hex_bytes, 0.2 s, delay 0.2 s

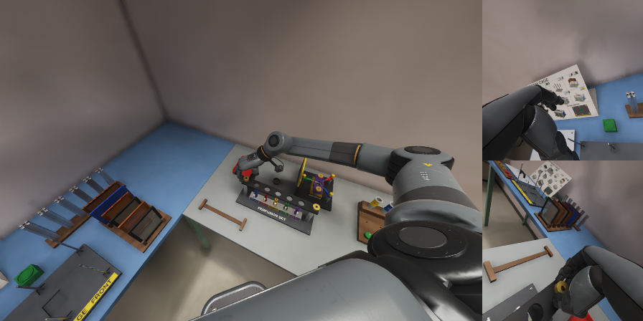R 23 575 417, -4 100 -3, -100 -4 2, 17, tips 16 29 123, 25 62 125, 6 63 125, -14 43 56. L -663 364 28, 0 100 0, 100 0 7, 96, tips 17 13 122, 29 -106 123, 6 -107 125, -18 -107 121. Base. Head -17 48. Camera 721, 0 74 67, 100 0 0

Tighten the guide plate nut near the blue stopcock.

7F98077F180983B36BC4B7F77E280180281A80380081A8048008008007F37FB8028008008000008008008008008008008008008008008008008028007FD800800
